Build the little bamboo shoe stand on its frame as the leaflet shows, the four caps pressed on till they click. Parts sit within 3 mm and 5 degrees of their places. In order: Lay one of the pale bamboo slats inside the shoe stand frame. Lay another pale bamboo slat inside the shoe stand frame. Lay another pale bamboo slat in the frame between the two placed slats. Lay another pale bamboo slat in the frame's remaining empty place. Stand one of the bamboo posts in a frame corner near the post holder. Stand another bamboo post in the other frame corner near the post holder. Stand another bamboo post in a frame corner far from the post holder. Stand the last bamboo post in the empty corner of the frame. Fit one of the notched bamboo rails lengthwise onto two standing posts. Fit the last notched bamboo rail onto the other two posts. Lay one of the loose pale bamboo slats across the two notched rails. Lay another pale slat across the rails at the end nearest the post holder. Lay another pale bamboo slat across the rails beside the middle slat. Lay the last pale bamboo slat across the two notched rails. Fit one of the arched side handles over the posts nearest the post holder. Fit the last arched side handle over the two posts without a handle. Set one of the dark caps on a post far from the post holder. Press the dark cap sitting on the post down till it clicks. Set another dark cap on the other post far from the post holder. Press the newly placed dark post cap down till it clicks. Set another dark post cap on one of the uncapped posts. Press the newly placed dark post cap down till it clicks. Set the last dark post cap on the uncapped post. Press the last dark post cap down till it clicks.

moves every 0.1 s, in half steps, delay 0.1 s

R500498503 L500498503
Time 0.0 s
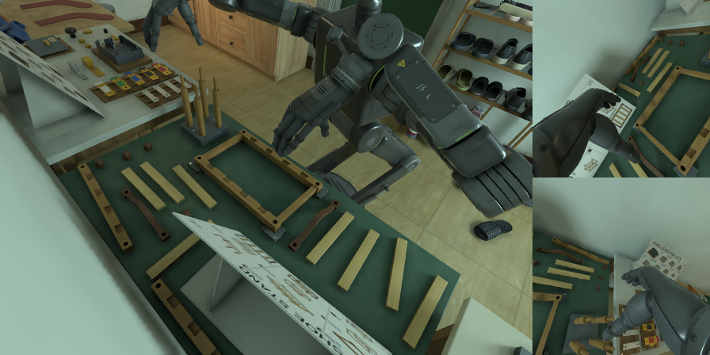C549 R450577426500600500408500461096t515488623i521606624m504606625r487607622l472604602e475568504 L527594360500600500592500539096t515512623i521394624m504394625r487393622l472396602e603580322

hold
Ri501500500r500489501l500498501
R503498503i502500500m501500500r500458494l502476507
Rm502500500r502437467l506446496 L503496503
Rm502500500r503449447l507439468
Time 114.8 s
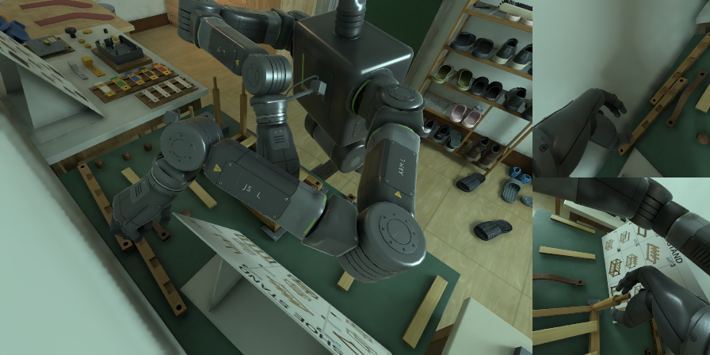C549 R517609343501600503527503404035t515522624i524571626m506571625r490541564l479540558e466561431 L453616317499600500593501537035t515478625i524429625m506428625r490459567l479461559e548587296

R492406519r500500502l500500501e507450521 L500498503
R484414536l500500501 L498504506500498500500
R474436551 L491510511500496500500
R465466575 L482524516500490500500
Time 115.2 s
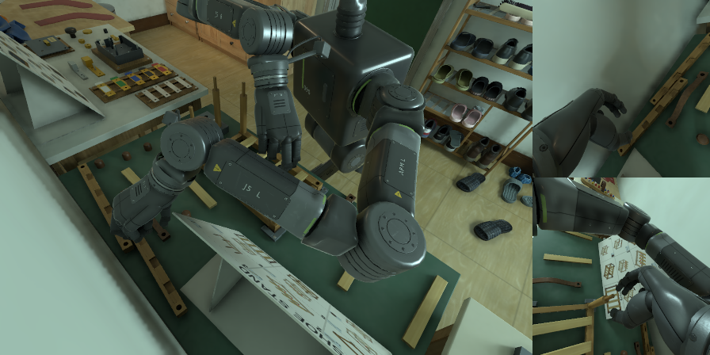C549 R514593349500600503527503404034t515522624i524572626m506572625r490541566l479539559e465553437 L453617318499600500592501538035t515478625i524429625m506428625r490459567l479461559e547587297

R459488593 L475538521500486500500
R454508605500500500500e455514600 L470558522500480500500
R455518607e459518608 L467572519500476500500
R458524610500500500500e467526612 L470580515498474499500e476524514
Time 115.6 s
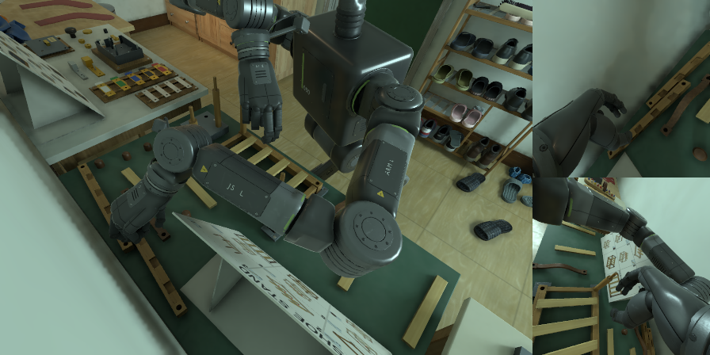C549 R505593369500600502527502404034t515522624i524572626m506572625r490541566l479539559e456556457 L447629321499600500587501550035t515478625i524429625m506428625r490459567l479461559e540592300

R461524610e474534612 L474576510500476500500e468534523
R462522611500498500500e482536619 L479564504500480500500e471534523
R462520611 L482552503500484500500e475530521
R461518612499500502500 L486532499498490499500
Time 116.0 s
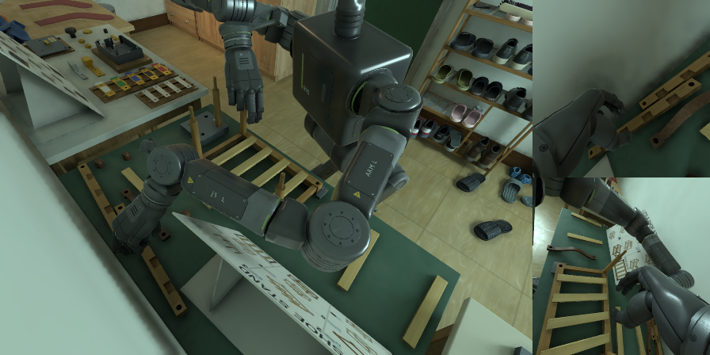C549 R497598391500600501528501404034t515522624i524572626m506572625r490541566l479539559e453562481 L442643322500600500579500562035t515478625i524429625m506428625r490459567l479461559e534598304

R461516612 L490514500500494500500
R461516612 L496502499
R461516610
R458516610
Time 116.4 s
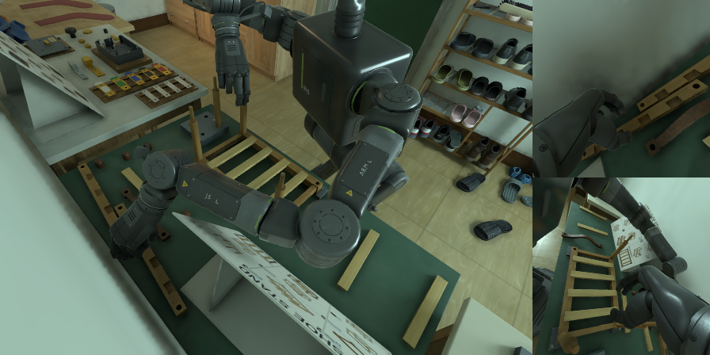C549 R489602413500600500527500404034t515522624i524572626m506572625r490541566l479539559e457572508 L440645322500600501577500564035t515478625i524429625m506428625r490459567l479461559e533599305

R458514607500498500500e566534622
R452516605
R451516596
R450518578
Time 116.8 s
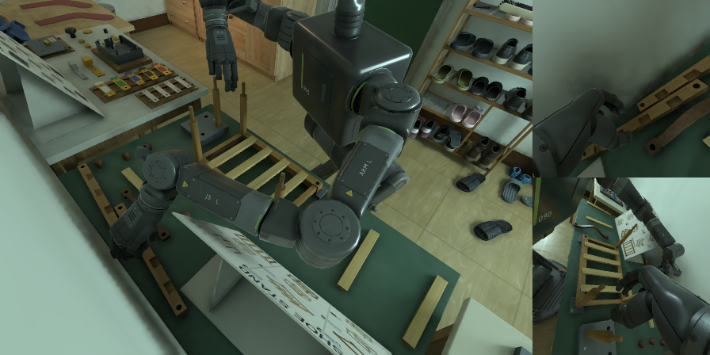C549 R479606434500600500528500404034t515522624i524572626m506572625r490541566l479539559e472579531 L440645322500600500577500564035t515478625i524429625m506428625r490459567l479461559e533599305

R453516552
R463514524
R475510506
R488504498
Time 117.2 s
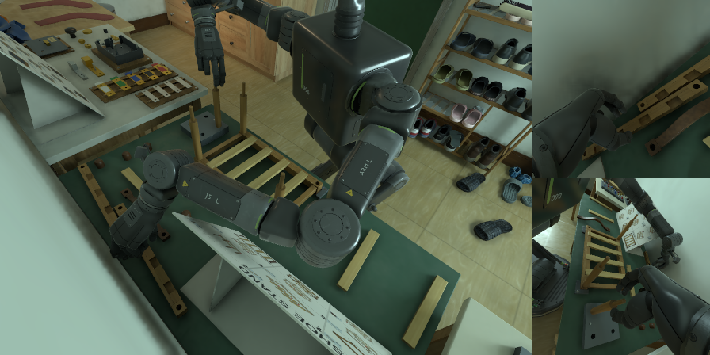C549 R471609441500600500528500404034t515522624i524572626m506572625r490541566l479539559e477581536 L440645322500600500577500564035t515478625i524429625m506428625r490459567l479461559e533599305

hold
hold
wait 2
R503498497
R504498495 L503500497
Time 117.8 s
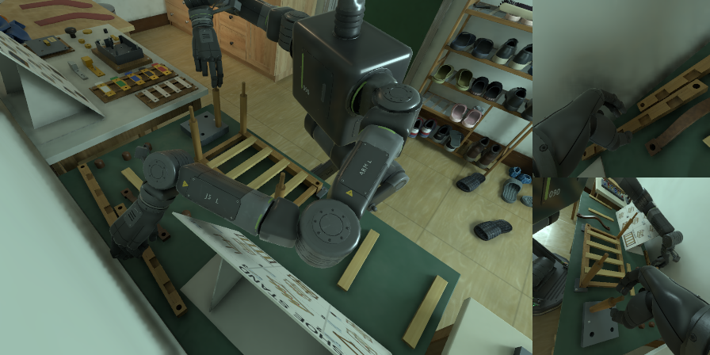C549 R470609441500600500528500404034t515522624i524572626m506572625r490541566l479539559e477581536 L440645322500600500577500564035t515478625i524429625m506428625r490459567l479461559e533599305

R504498495
hold
hold
hold
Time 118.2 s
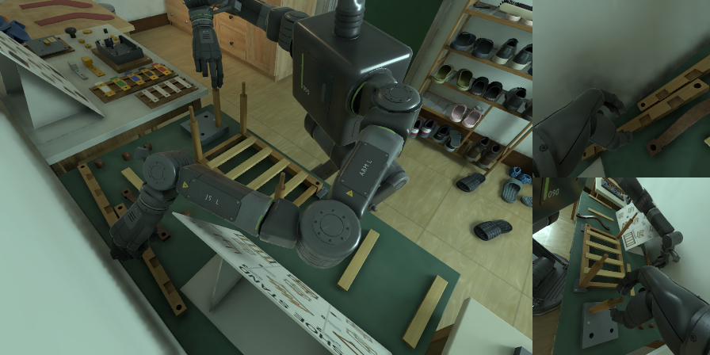C549 R470609441500600500528500404034t515522624i524572626m506572625r490541566l479539559e476581535 L440645322500600500577500564035t515478625i524429625m506428625r490459567l479461559e533599305

R501510498
R501524498498500499500
R500534500 L501498498
R502536501
R503532500499500502500
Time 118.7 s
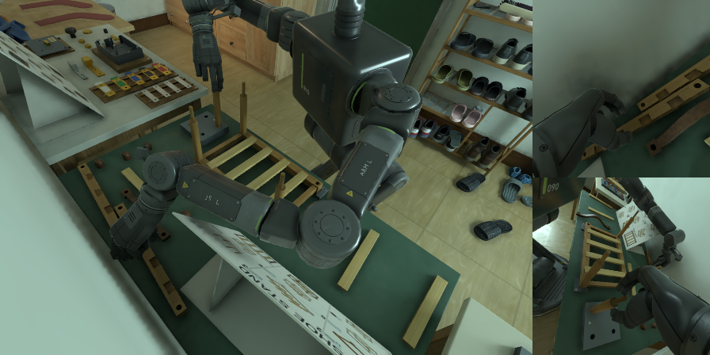C549 R470614440501600500528500404034t515522624i524572626m506572625r490541566l479539559e477583536 L440645321500600500577500564035t515478625i524429625m506428625r490459567l479461559e533599305

R503524500t500502500i500496500m500497500
R503514500t500504500i500494500m500495500
R501506498i500494500
R501502498t500504500i500494500m500495500
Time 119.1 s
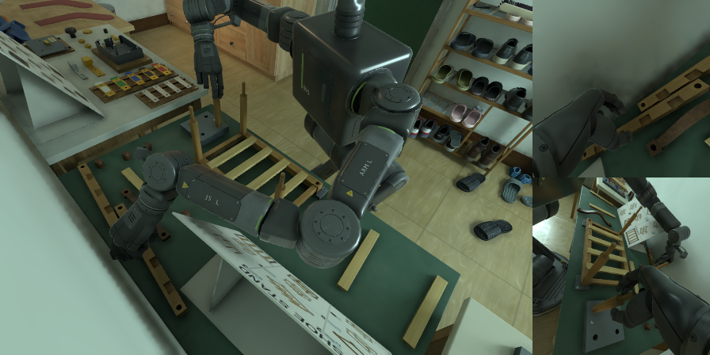C549 R470619441500600499528499404028t515525624i524567626m506568625r490541566l479539559e478584537 L440645321500600500577500564035t515478625i524429625m506428625r490459567l479461559e533599305

Rt500503500i500494500m500495500
Rt500503500i500494500m500495500
Rt500503500i500494500m500495500
Rt500501500m500495500
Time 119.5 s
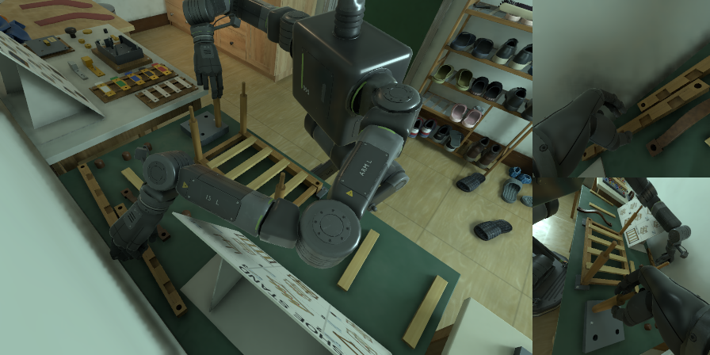C549 R470619440500600499528499404019t515528624i524561626m506562625r490541566l479539559e478584537 L440645321500600500577500564035t515478625i524429625m506428625r490459567l479461559e533599305

Rt500499500i500499499m500495500
Rm500495500
Rt500502500i500497500m500499500
Rt501508499i499495499m500499499r500500499l500500499
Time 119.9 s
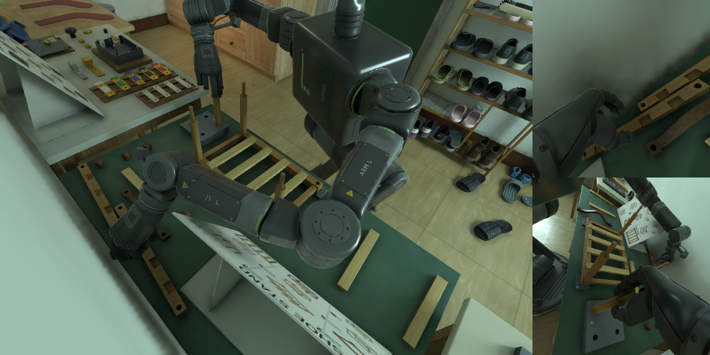C549 R470619440500600499528499404017t515526624i524559625m506557626r490541566l479539559e478584537 L440645321500600500577500564035t515478625i524429625m506428625r490459567l479461559e533599305

Rr500500497l501500498
Rm500498499l501500497
R503492500r500500497 L506496502
R503484500i499495499r500501498l500501498 L514496508
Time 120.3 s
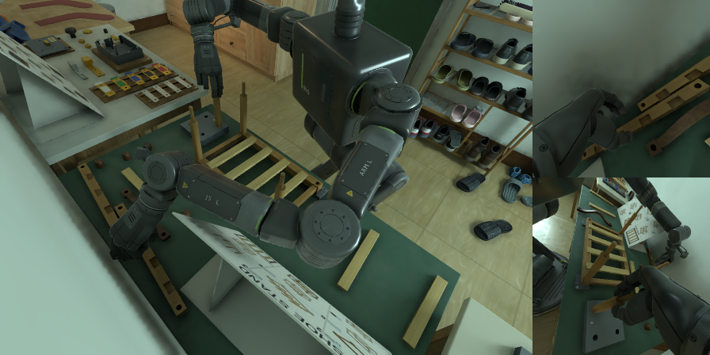C549 R470619440500600499528499404016t515528625i524558626m506558626r490541563l479539557e478584537 L440645321500600500577500564035t515478625i524429625m506428625r490459567l479461559e533599305

R503474500r500501498 L526494516
R503468500 L537492524
R503460500 L538492526
R503454500 L531494519
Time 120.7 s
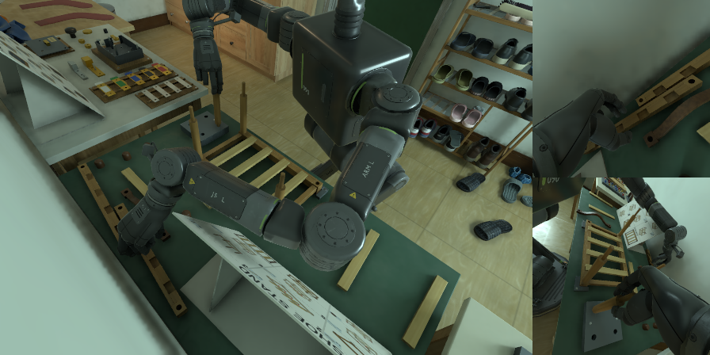C549 R470614440500600499528499404016t515528625i524558626m506558626r490541561l479540556e477583536 L446644325499600500577500564035t515478625i524429625m506428625r490459567l479461559e536600303

R500456500e492484491 L518496512
R501464498e493484492
R501476498
R503488500
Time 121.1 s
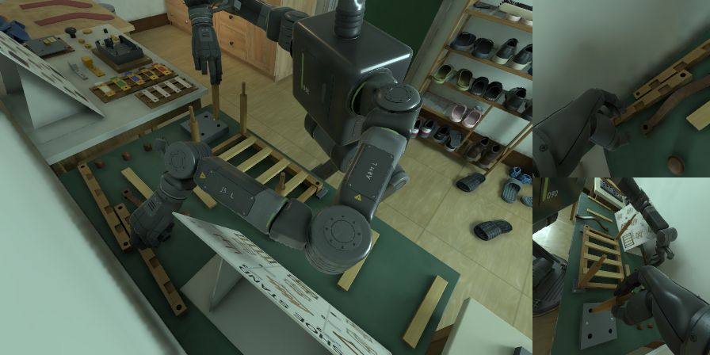C549 R470607440500600499528499404016t515528625i524558626m506558626r490541561l479540556e476580535 L449644327500600500577500564035t515478625i524429625m506428625r490459567l479461559e537600303

hold
hold
hold
hold
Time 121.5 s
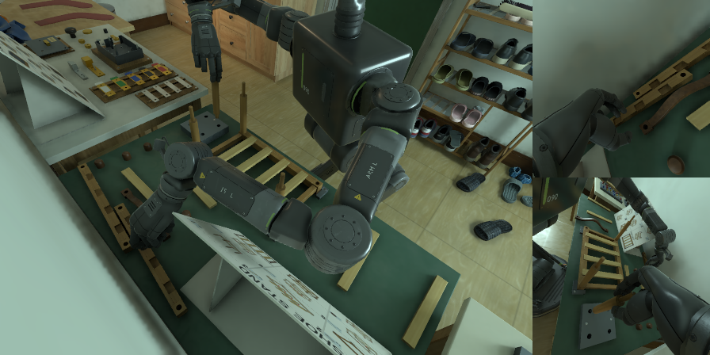C549 R470606440500600499528499404016t515528625i524558626m506558626r490541561l479540556e476580535 L449644327500600500577500564035t515478625i524429625m506428625r490459567l479461559e537600303

R503496500 L503496500
R503486500e497502495 L503484500e501510508
R504468501e495500491 L503464500499500502500e505518519
R504450501e494492488 L502448501e505516529
R504442501499500502500e493486484 L503442503e504508534
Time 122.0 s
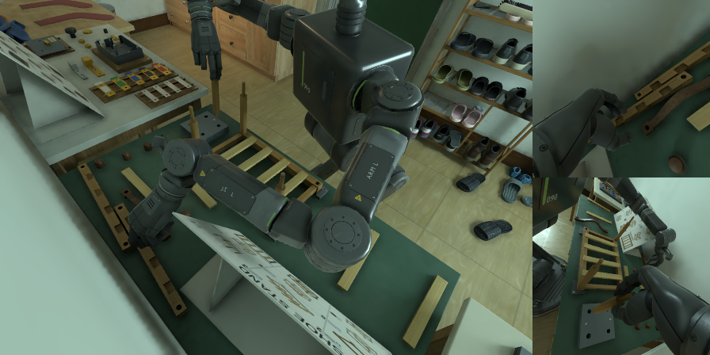C549 R470602441500600499528499404016t515528625i524558626m506558626r490541561l479540556e475580534 L449639327499600500577501564035t515478625i524429625m506428625r490459567l479461559e538602306

R503444500e493484484 L503446500e501500534
R501454498e495484483 L501456498e502496532
R500460497e495486483 L501464498e502498532
R501466498503500500500e497490485 L501470498e503502538
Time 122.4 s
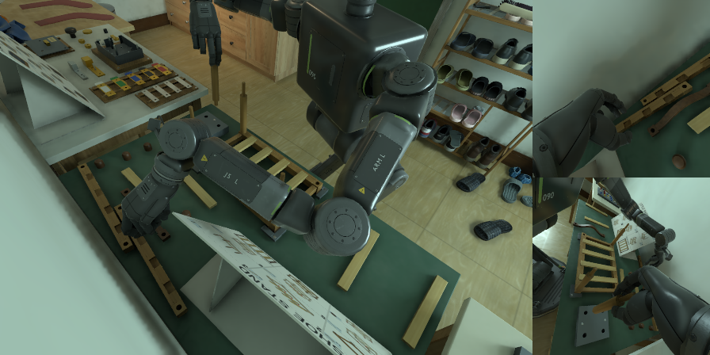C549 R471592441499600499528499404016t515528625i524558626m506558626r490541561l479540556e475577531 L449629327499600500577500564035t515478625i524429625m506428625r490459567l479461559e538601312

R501480498e499500486 Le503512538
R501494498501500498500e499506492 L502496501500500500500
Re498508496
L501498498
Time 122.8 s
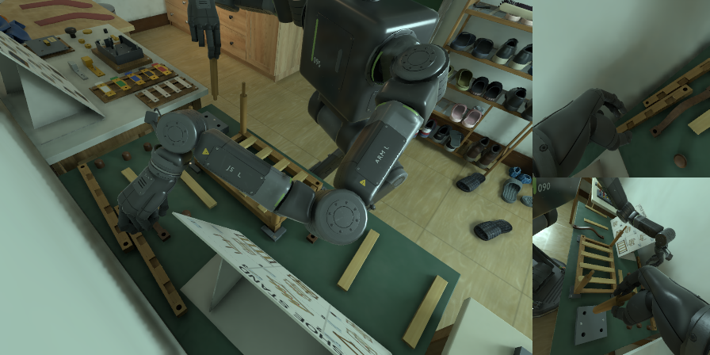C549 R470589440500600500528499404016t515528625i524558626m506558626r490541561l479540556e474577529 L449626327500600500577500564035t515478625i524429625m506428625r490459567l479461559e539603317

L501494498500500500500
L503496500
hold
Re505482509
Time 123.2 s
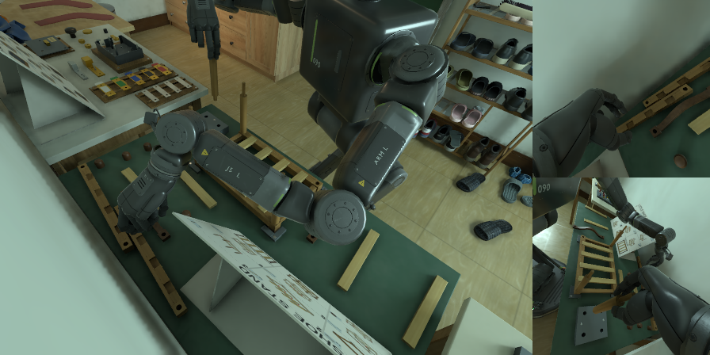C549 R470589440500600500528500404016t515528625i524558626m506558626r490541561l479540556e474577529 L449626327500600500577500564035t515478625i524429625m506428625r490459567l479461559e539603317

Re509466518 Le499504504
Re511460519
Re509466515
Re510466516
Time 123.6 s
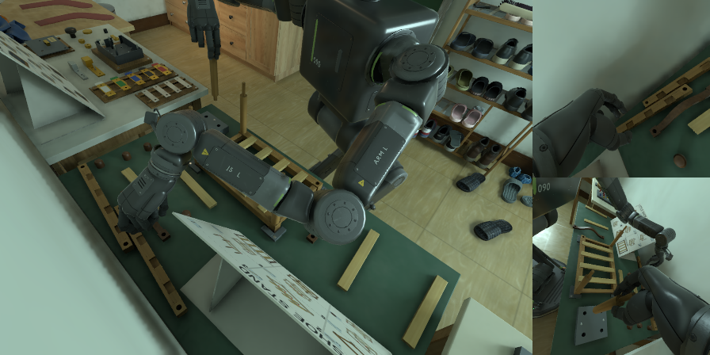C549 R470589440500600500528500404016t515528625i524558626m506558626r490541561l479540556e476570532 L449626327500600500577500564035t515478625i524429625m506428625r490459567l479461559e539604318

Re508470512
Re508470509
hold
hold
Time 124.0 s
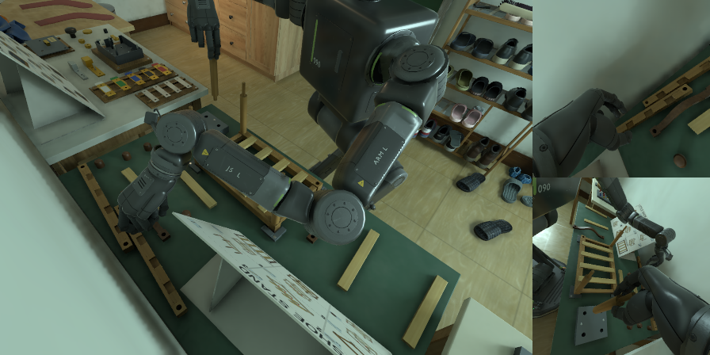C549 R470589440500600500528500404016t515528625i524558626m506558626r490541561l479540556e478565534 L449626327500600500577500564035t515478625i524429625m506428625r490459567l479461559e539604318

hold
R508498493500496500500 L501490498
R517498483500492500500 L500480497
R529498464500486500500 L497464495
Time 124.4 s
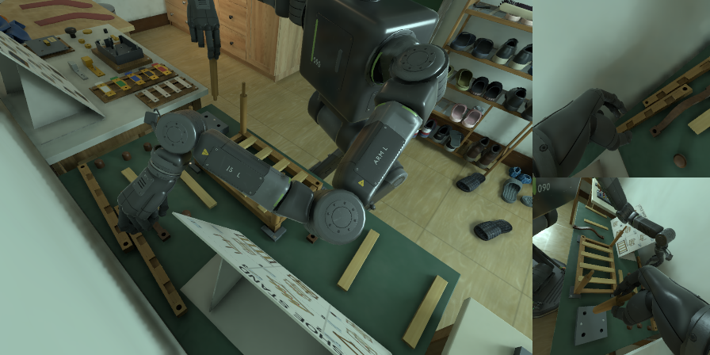C549 R471589440500600499529499404016t515528625i524558626m506558626r490541561l479540556e476565532 L448625327500600500577500564035t515478625i524429625m506428625r490459567l479461559e538603318

R541496449500478500500 L496450492
R558494434500470500500 L495434491
R572494424500464500500 L492426491
R580496420499462502500t500506498l500500499e444492398 L492432491
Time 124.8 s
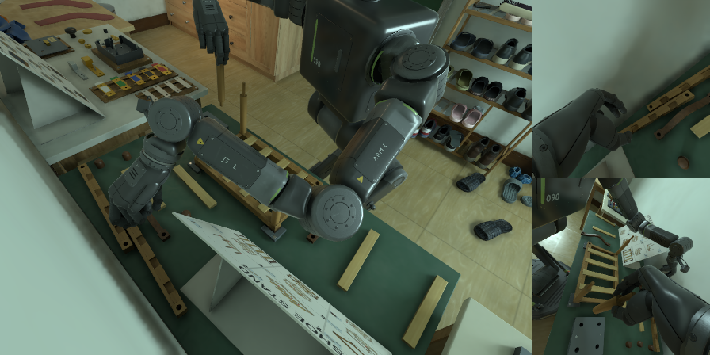C549 R480588429501600500545499411016t515528625i524558626m506558626r490541561l479540556e466565519 L447615326500600500577500564035t515478625i524429625m506428625r490459567l479461559e534597317

R583498423499462502500e450490393 L495444493
R588500427500462500500e457490385 L499460494
R591502429500462500500e463496380 L500472497
R591508435500460500500r500500499e473498378
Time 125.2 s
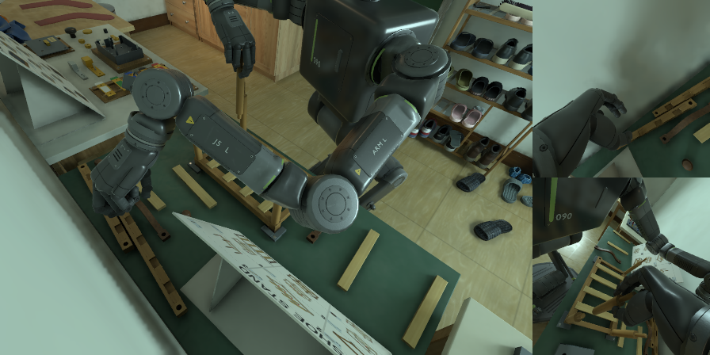C549 R496589414500600500567500426016t514527624i524558626m506558626r490541561l478540555e457563497 L446605324500600500577500564035t515478625i524429625m506428625r490459567l479461559e531593317

R593512436500460500500t501507499e481500377 L500494500
R593518442500462500500i499495498e493504376
R594522445498462499500i499494498l501500499e503510376
R592528446498462499500e511512378
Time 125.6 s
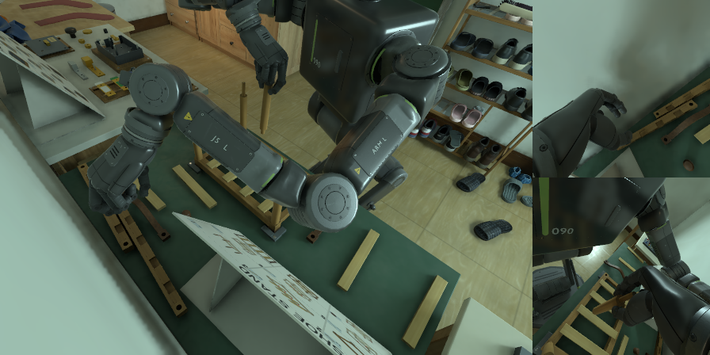C549 R515592401500600501585501447016t514527624i524558626m506558626r490541560l478540554e455564471 L445605324500600500577500564035t515478625i524429625m506428625r490459567l479461559e531592317

R591532445498462499500r500501499e520514380
R588536445500462500500
R586540444500460500500
R582544446500462500500e546522388
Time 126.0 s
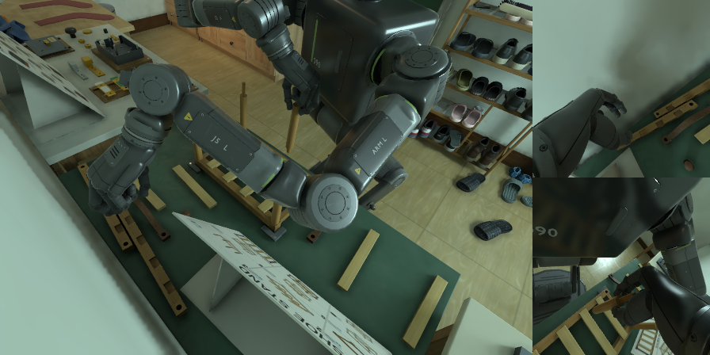C549 R532599389500600501596501472015t514527624i524558626m506558626r490542559l479540554e461567446 L445605324500600500577500564035t515478625i524429625m506428625r490459567l479461559e531592317

R577544449497464500500e548496405
R564540456497470500500e543472424
R548532467497476500500e541474440
R532524477500484500500e528496459
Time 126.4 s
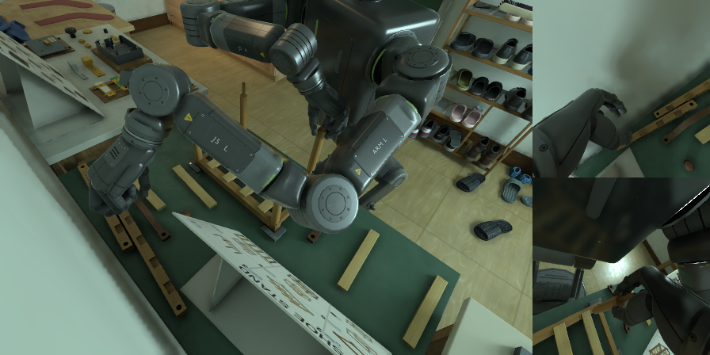C549 R547608379499600501600501495015t514527624i524558626m506558626r490542559l479540554e470565430 L446605324500600500577500564035t515478625i524429625m506428625r490459567l479461559e531592317

R520512488498490499500e517506475
R508506496
hold
hold
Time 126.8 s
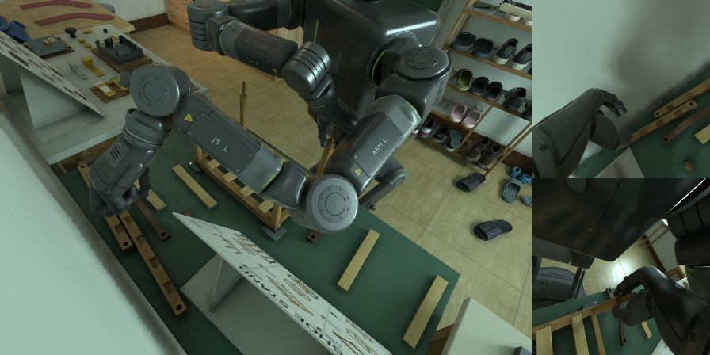C549 R550611376499600501600501502015t514527624i524558626m506558626r490542559l479540554e472565426 L445605324500600500577500564035t515478625i524429625m506428625r490459567l479461559e531593317

hold
R503498503
Rt502508498l500501500
hold
hold
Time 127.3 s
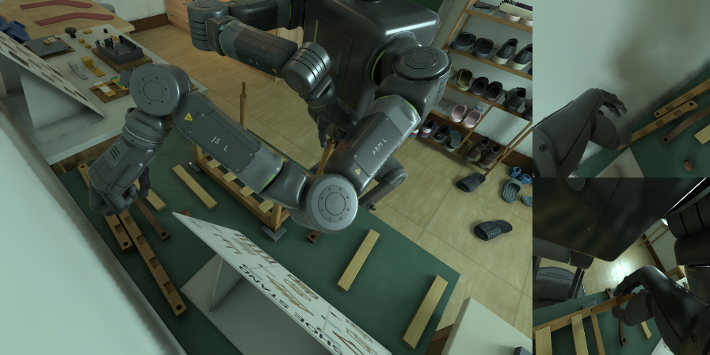C549 R550611376499600501600501502015t514528624i524558626m506558626r490542559l479541554e472565426 L445605324500600500577500564035t515478625i524429625m506428625r490459567l479461559e531593317

hold
hold
R499498507 L501496506
hold
hold
